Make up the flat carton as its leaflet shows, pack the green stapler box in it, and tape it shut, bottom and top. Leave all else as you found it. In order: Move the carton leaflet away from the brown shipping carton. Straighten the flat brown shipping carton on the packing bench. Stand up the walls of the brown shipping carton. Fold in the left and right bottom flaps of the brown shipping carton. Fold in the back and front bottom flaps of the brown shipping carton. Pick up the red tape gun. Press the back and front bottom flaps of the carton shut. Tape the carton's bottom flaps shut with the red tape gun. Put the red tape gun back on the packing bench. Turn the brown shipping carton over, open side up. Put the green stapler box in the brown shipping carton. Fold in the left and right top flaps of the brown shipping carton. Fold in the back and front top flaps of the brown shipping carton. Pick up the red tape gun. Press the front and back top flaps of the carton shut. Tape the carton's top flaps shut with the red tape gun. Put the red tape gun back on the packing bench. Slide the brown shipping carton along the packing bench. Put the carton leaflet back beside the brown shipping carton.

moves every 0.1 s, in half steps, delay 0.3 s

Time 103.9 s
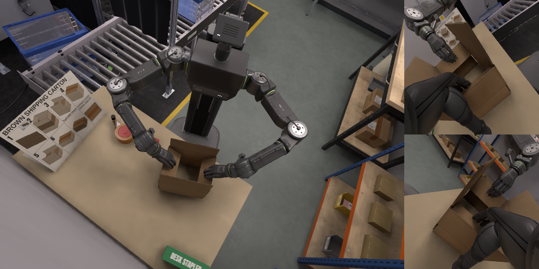C561 R497761345484599503596516479081t512490603i518592603m503595604r489591602l477587586e444713410 L565761330515599498596485478080t513511603i517410604m504408605r489410602l476412586e641700363

R495500503501500504500i500494502m500494501r500498501 L506502501m500503500
Rm500494501r500498501
Ri500495502r500499501 L504502501i501502500m499503500
Rm501495501
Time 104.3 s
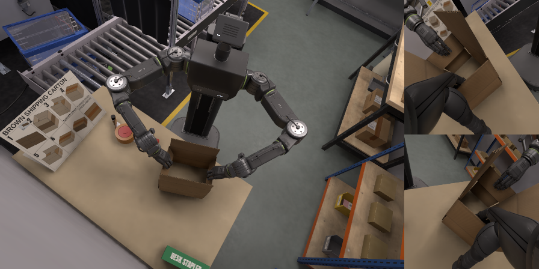C561 R494762346476597505595525479081t512490603i518591604m503592605r489590602l477587586e444710409 L568761329524597495595476478080t513511603i517410604m504410606r489410602l476412586e641699363

Rr500501500
hold
Lm500501500
hold
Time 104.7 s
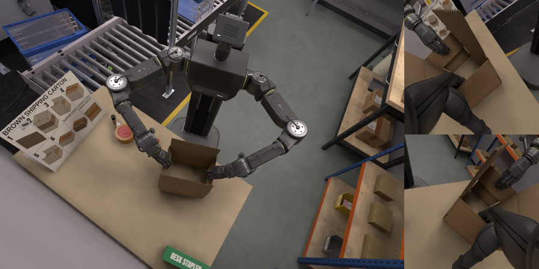C561 R494762346475597505594525479081t512490603i518589604m503589605r490589603l477587586e444710409 L568761329524597495594475478080t513511603i518411604m504411605r489410602l476412586e641699363

hold
Ri500498501m500497500 Lm499501501
hold
Rm500498500
Lm500501500
hold
Ri499499500
hold
Rm500499500 Li500501500
Li500500499
hold
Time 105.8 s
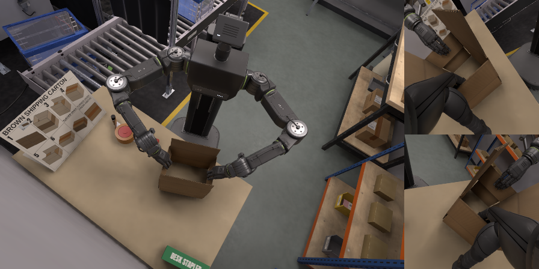C561 R494762346475597505594526479081t512490603i518588605m503589605r490590603l477587586e444710409 L568761329524597495594475479080t513511603i518411604m503411606r489410602l476412586e641699363

hold
Ri501500500 Li501499499
Rm501500500 Li501499499
Ri501501500 Li501499499
Li501499499m500501500
hold
Rm500499501 Li500498499
Rm499499501
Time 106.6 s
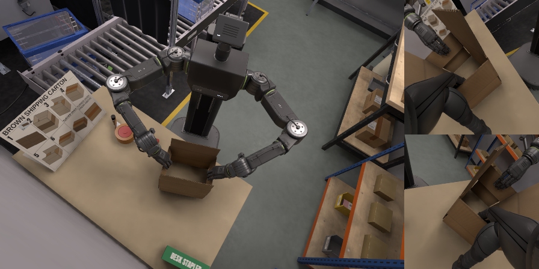C561 R494762346475597505594526479081t512490603i518590604m504590605r490590603l477587586e444710409 L568762329524597495594475478080t513511603i518410604m503410605r489410602l476412586e641699363

R504496501500500498500i499499500m499498501 L500498502500500502500
R510490500498500492500 L495492503502500508500m501501500
R518476498496500484500i499498500 L485478506504498518500
R525458494493498473500 L476458510507496527500i501498499
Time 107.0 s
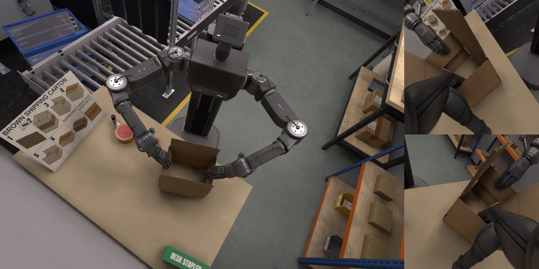C561 R494762346475597505594525479081t512490603i518590604m503591605r489590602l477587586e444710409 L568762329524597495594475478080t513511603i518410604m503410605r489410602l476412586e641699363

R526434490492494465500m500498500 L471434517506492535500m500502500
R525412484491490463500i501501500 L473412525507488537500
R521392476489490470500m500500499e506478490 L479392532506482534500i500499499e539480524
R517378469487490480500i501503499e512450481 L484376537505476528500i499500500m499500500e537460526
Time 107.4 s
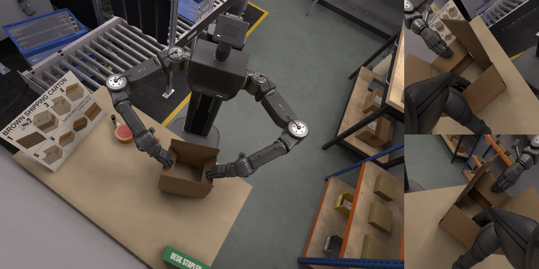C561 R498756345487599502597513480081t512490603i517586605m503589606r489590602l477587586e443710410 L565757330513599497597487480080t513511603i518411604m504410605r489410602l476412586e643700364

R519376458484492492500i500502499m500501500e520438471 L486372544503472520500
R525384449481496498500m500501500e530428462 L485380557503472512500m500499500e524458521
R534406436480498503500e543434455 L479402577502476508500e522454524
R543434424481500505500e553448448 L472432599
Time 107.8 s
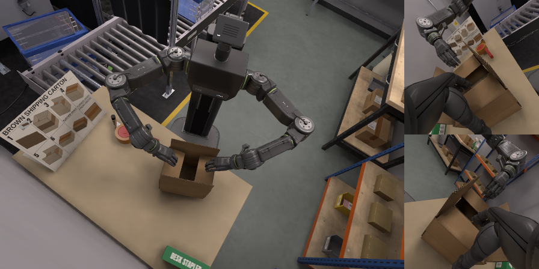C561 R501739340500600496599499485081t512490603i518587605m503589605r489590602l477587586e444705408 L561739336497600500600503491080t513511603i518412605m503411605r489410602l476412586e650694369

R551460414481500505500 L466460617501492504500
R558480406481500505500 L461482629501496504500
R566498406482502504500 L458500627
R573512409486502503500 L454516616501500504500
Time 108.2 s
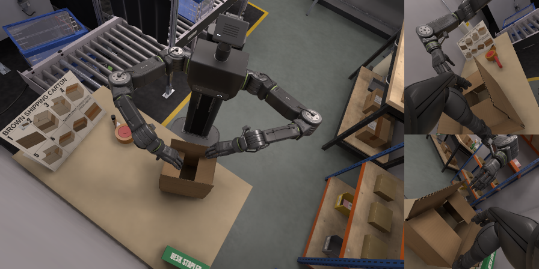C561 R507726328499599486599499486081t512490603i518585605m503590605r489590602l477587586e452696400 L557726349494600500600506502080t513511603i517412605m504410605r489410602l476412586e653687372

R575528420 L453534596
R573542435498500500500 L458550572501502506500
R560552457 L466560545e470510476
R543556482502500500500 L476562522501502506500
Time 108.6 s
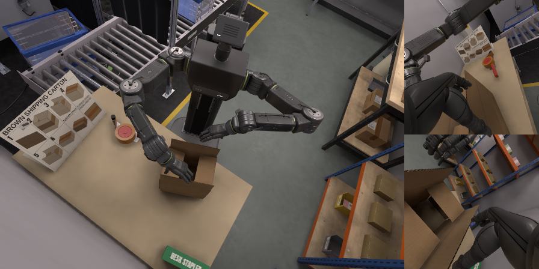C561 R518727313497598479599500485081t512490603i517585605m503590605r489590602l477587586e466695390 L550727367492600499600508503080t513511603i517412605m504410605r489410602l476412586e651684371

R526552506504500499500 L483554498
R514538525508500498500 L489540478501500504500
R507526539512500497500e483508508 L489526462
R505514548514500497500i500504499 L490516449
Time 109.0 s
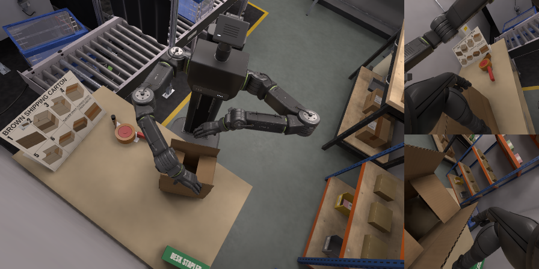C561 R526735308497598480599500486081t512490603i517586605m503590605r489590602l477587586e475699385 L545736372490599500599510502080t513511603i517412605m504410605r489410602l476412586e647686368

R506512552518500498500i500505498 L490512443500500498500
R507514556522500497500i501505498 L489514437499500496500
R509522555522500497500 L489522437498500492500e473508484
R509532553520500497500 L490532443499498488500e467508481
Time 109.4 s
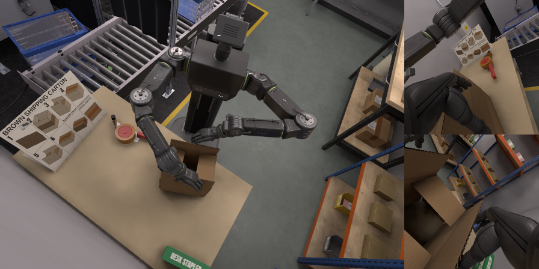C561 R527739314498599487599500485081t512490603i516588604m503590605r489590602l477587586e471700387 L544740365489599501599511502080t513511603i517412605m504410605r490410602l479412585e645690367

R507544548514500497500t504499500 L491538453500498484500l495500501e462504480
R505556538510498498500t505499500 L492544467500498482500r498500501l495500500e458500481
R502558526t506500500i504500500 L492546477501498479500l498500500e463502482
R502552516t506501501i504499501 L495542487500498482500r497501501l500499499e468504485
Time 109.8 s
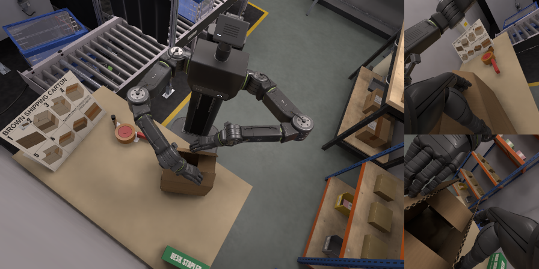C561 R529742322500600497599500485081t509489602i515590603m503590605r489590602l477587586e468702388 L542744356493600500600507502080t513511603i517412605m504410605r493410601l477412586e641691364

R500540508t505502501i504498501 L497532495501498485500r497502501l501498499e477504489
R499526504 Lr497502501e480500493
Rt502503501 Lm499500501r499500500
R498508500i500498500 L501504504501500496500r501500500
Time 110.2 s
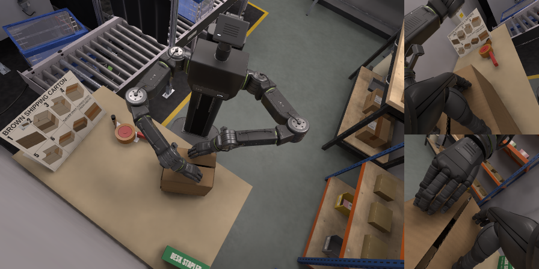C561 R529749326500600499599499486081t514488603i519591604m503590605r489590602l477587586e466706389 L542749353501600500600499502080t513511603i517412605m504410604r490410602l476414587e636691362

R495494495t501503500i498499500 L506494507502500500500
R489480488m500499501 L511480512500500502500
R478460485t501504500i498501500 L523462511501500506500m500500501
R464440488t499503501 L536444504500500508500m501502502
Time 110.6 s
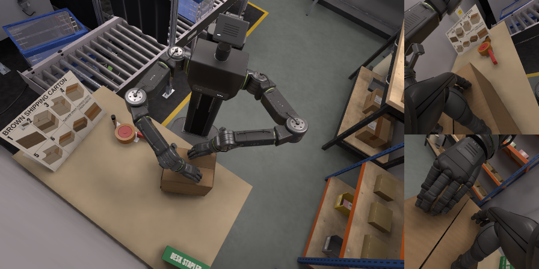C561 R529750326501600499599499486081t515489603i520589604m504591604r489590602l477587586e466706389 L542750353503600500600497503080t513511603i517412605m503410605r489410602l476412586e636691362

R450426498t499503501 L550430492501500512500m501502501
R436418509t499502501e472458519 L562420477500500516500m500501500
R436422517t499500500e467448524 L563424471500500516500m500500499r499501500
R445436519t499497500e471452523 L555438470499500515500
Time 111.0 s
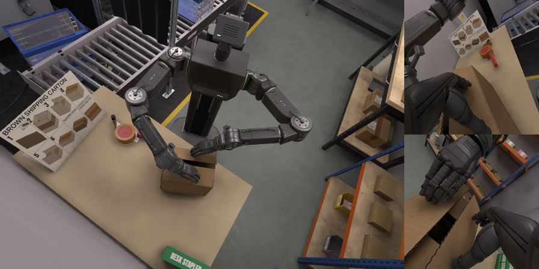C561 R524743323500600500599500486081t514493604i518590604m503589605r489590602l477587586e466703389 L546743353498600500600502503080t513511603i517412605m503410606r490409602l476412586e643690365

R461456516t499496500 L538458479
Rt499497500 L521476487
Rt499498500
hold
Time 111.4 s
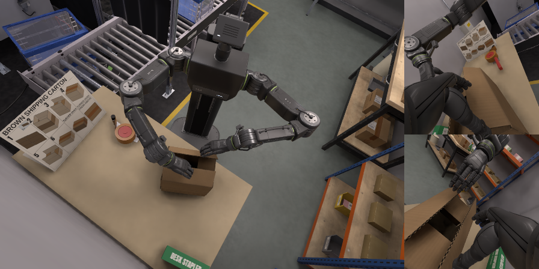C561 R515732326500600499599500486081t513491604i518590604m503589605r489590602l477587586e460696393 L555732348489599500599511503080t513511603i517412605m503411605r489410602l476412586e653691371

R499498504
hold
hold
R499496506498502500500 L501496520505504495500t500493501i500503501m500503500r500503500l500502501
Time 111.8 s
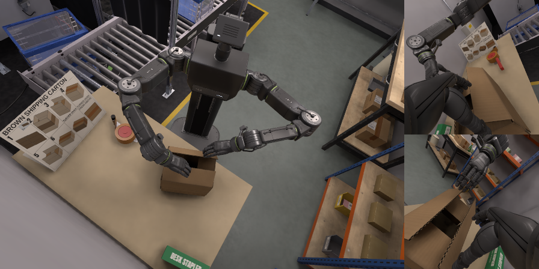C561 R514731326500600500599500486081t512489603i518590604m503589605r489590602l477587586e460695394 L556731347489599500599511503080t513511603i517412605m503410605r489410602l476412586e654691372

R500494510494504499500 L499494539510510489500t500490501i500508500m500509500r500508500l500506503
R502490518489508498500 L499488574519516477500i500511500m500512500r500512500l500508504e479478489
R507486527483512498500 L498486605527524467500t500494500i500505499m500505500r500505500e467466483
R510482533479516497500 L496488630531528460500t500496500i500503500m500505500r500505500l500505502e451460477
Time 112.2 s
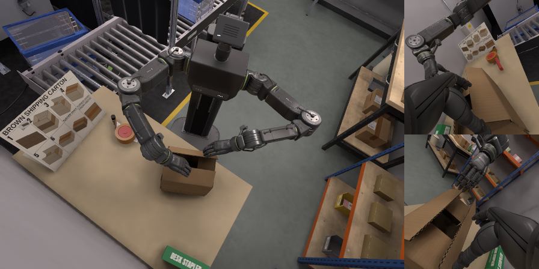C561 R514731326500600499599500485081t513489603i518590604m503589605r489590602l477587586e459695394 L556731349491600502600509501077t513505604i517416606m503414605r489414602l476414587e653691372

R515482538474520494500 L494496645535528457500t500490501i500504501e438462472
R524482540473524490500 L489512651533522459500t500498500i500502500e431470469
R537482543470528485500 L484532646530512464500e433480469
R551482541470532478500 L473560628525498476500e433496469
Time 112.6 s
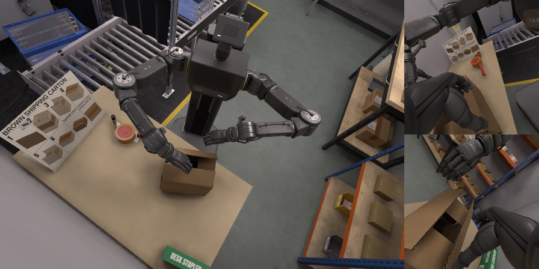C561 R515728330501599488597496477081t512489603i518590604m503589605r489590602l477587586e452693400 L556729368511598517599491488062t513497604i517423605m503422605r489422602l477422590e647685369

R563486538473536472500 L462584606518482490500e440508471
R570488535478536466500 L448606574513464503500e450520473
R575490529483534463500 L435618544510448516500
R575492523489530462500 L426620518508438525500
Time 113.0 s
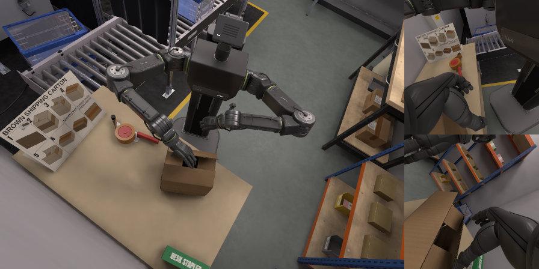C561 R522726335506596471591482462081t512489603i518590604m503589605r490590602l477587586e446691408 L553737389527591531596478483061t513497604i517424605m503423605r490423602l476422590e637683364

R572494516495528460500 L420618503508434533500e461570474
R566494509503526460500 L416612493506432535500
R561494506507526459500 L408604487509430537500
R556490501513526460500 L399596483509428537500
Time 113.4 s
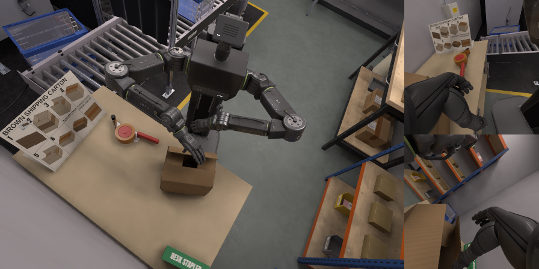C561 R534724339518591462577462448081t512489603i518590604m503589605r490590602l477587586e445692408 L541756393507591540598487513061t513498604i517424605m503423605r489423602l476422590e629688360

R553490500517526461500 L390588479509426537500
R548486495524526461500 L380578479508426535500
R542484494528526460500 L372568481507426531500
R535480492534526461500 L361552488508428525500e400672573
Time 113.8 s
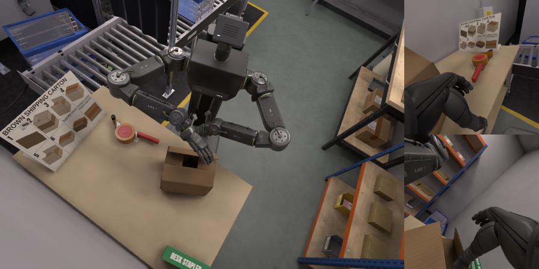C561 R543723339532587464559451436081t512489603i518590604m503589605r490590602l477587586e448700403 L524772391476588541588502548061t513498604i517424605m503423605r490423602l476422590e625717359

R529478491540526462500 L353536496509430519500e372638576
R522474491545528463500 L348512508509436510500e346596572
R514472488549528466500 L346490518507444502500e330560570
R506470490550528469500 L352470527507452494500e322524565
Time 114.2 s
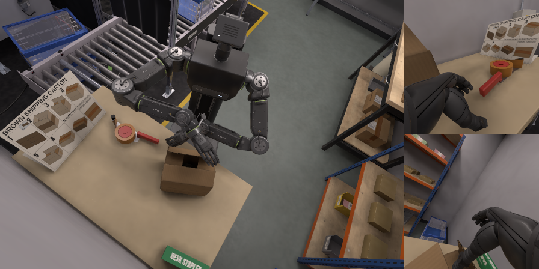C561 R550720338546585474539454420081t512489603i518590604m503589605r490590602l477587586e453705399 L502781388451581531563509577061t513498604i517424605m503423605r489423602l476422590e611746368

R500468490549526474500 L366458534507460488500e328496562
R498474492541520482500 L392456532505470486500
R499478496530514487500 L423462529504480489500
R502488500519508493500 L455474519502488491500
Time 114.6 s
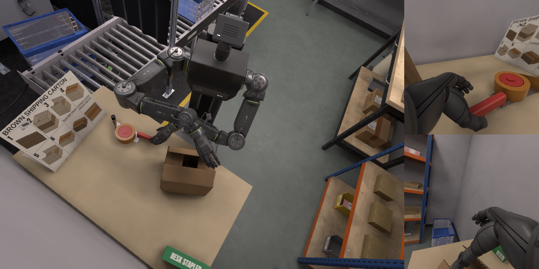C561 R552716336558581489518474405081t512489603i518590604m503589605r490590602l477587586e456704396 L478779390445581520540504592061t513498604i517424605m503423605r489423602l476422590e584752378

hold
R504496501
hold
hold
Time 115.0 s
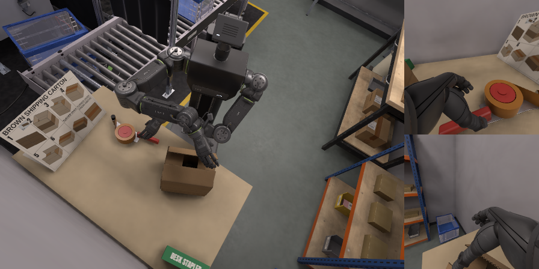C561 R551714336562578496511487402081t512489603i518590604m503589605r490590602l477587586e457702395 L468774393448584517532500595061t513498604i517424605m503423605r490423602l476422590e570749384

hold
hold
hold
R504500501
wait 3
L502508500
L501520498500502502500
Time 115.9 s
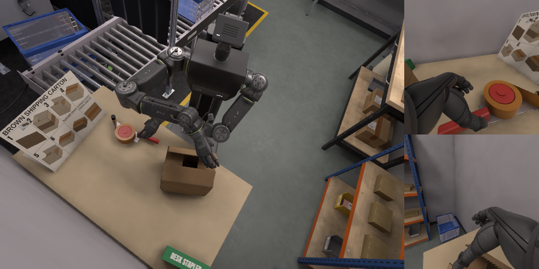C561 R552713336562578497511487401081t512489603i518590604m503589605r490590602l477587586e457702395 L468774393448584517532500595061t513498604i517424605m503423605r490423602l476422590e569749384

L501540498
L501556496500504500500e512514505
L501570496e510516508
L501572498e511518510
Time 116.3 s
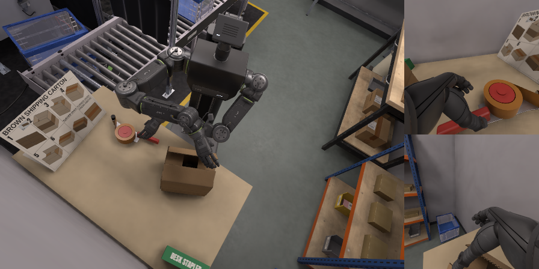C561 R552713336562578497511487401081t512489603i518590604m503589605r490590602l477587586e457702395 L468777393448584517532500595061t513498604i517424605m503423605r490423602l476422590e570750384

L504568499e509518512
L504558501
L502542501
L502526501e506516515
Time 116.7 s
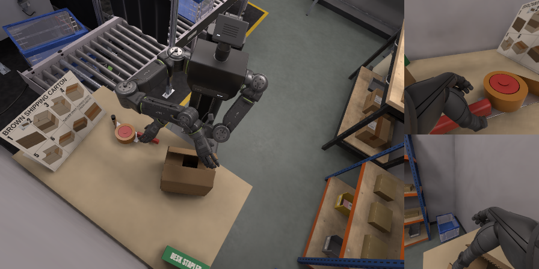C561 R552713336562578497511487401081t512489603i518590604m503589605r490590602l477587586e457702395 L468788392449584518534500594061t513498604i517424605m503423605r489423602l476422590e572753386

L502514501e505514513
hold
hold
Lt500496500i500504500m500503500r500503500l500507501
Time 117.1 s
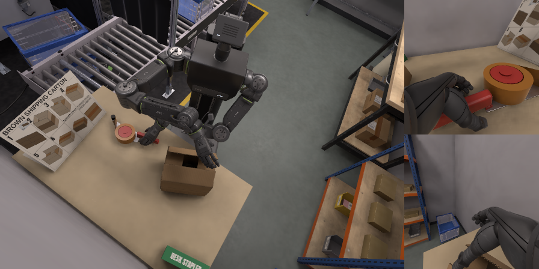C561 R552713336562578497511487401081t512489603i518590604m503589605r490590602l477587586e457702395 L468794392449584518534500594061t513498604i517424605m503423605r489423602l476422590e572756388

Lt500494500i500506500m500505500r500505500l500509501
Lt500494500i500506500m500505500r500505500l500508501
Lt500494500i500506500m500505500r500505500l500507500
Lt499495500i500506500m500505500r500505500l500506500
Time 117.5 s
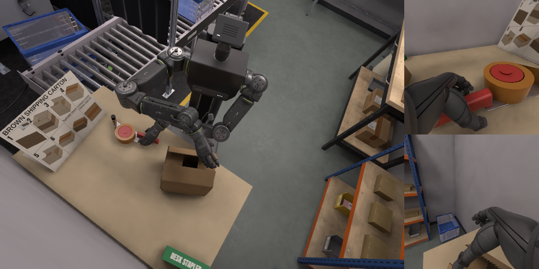C561 R552713336562578497511487401081t512489603i518590604m503589605r490590602l477587586e457702395 L468794392449584518534500594055t513495604i517427605m503426605r490425602l477428591e572756389

Lt499495500m500505500r500505500l500506500
Lt500496500i500505500m500505500r500505500l500506500
Lt500496500i500505500m500505500r500505500l500506500
Lt500496500m500505500r500505500l500505500
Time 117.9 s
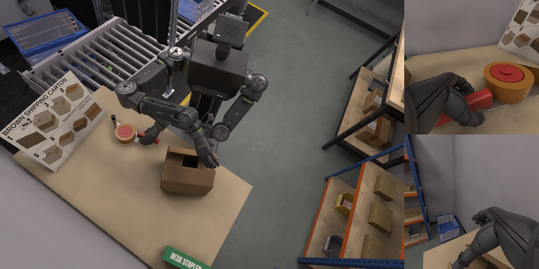C561 R552713336562578496511487401081t512489603i518590604m503589605r490590602l477587586e457702395 L468794392449584518534500594042t512488604i517434605m503432605r490432602l477436591e572756389

Lt500496500i500504500m500505500r500505500l500505500
Lt500496500i500504500m500505500r500505500l500505500
Lt500496500i500504500m500505500r500505500l500505500
Lt500496500i500504500m500505500r500505500l500505500
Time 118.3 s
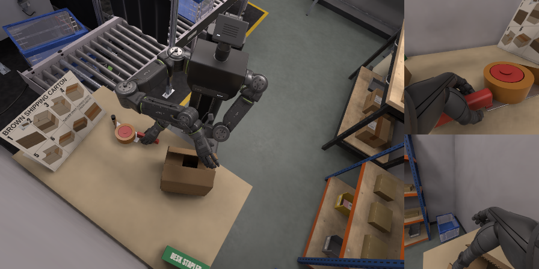C561 R552713336562578496511487401081t512489603i518590604m503589605r490590602l477587586e457702395 L468794392449584518534500594032t513484604i517439605m503438605r490438602l477443591e572756389

Lt500496500i500504500m500505500r500505500l500505500
Lt500496500i500504500m500505500r500505500l501500500
Lt500501500i500504500m500505500r500505500
Lt500501500i500504500m500505500r500505500
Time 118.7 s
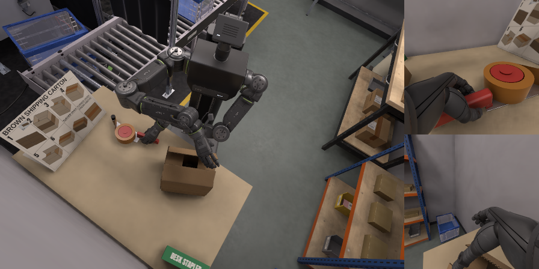C561 R552713336562578497511487401081t512489603i518590604m503589605r490590602l477587586e457702395 L468794392449584518534500594023t513480604i517444605m503444605r490444602l476448592e572756389

Li500504500m500501500r500505500l500499500
Lt501481495i500506498m500503498l499500500
Lt504464485i500514494m500507496r500504499l500501500
Lt506454474i499520490m501511494r501506497l500502500
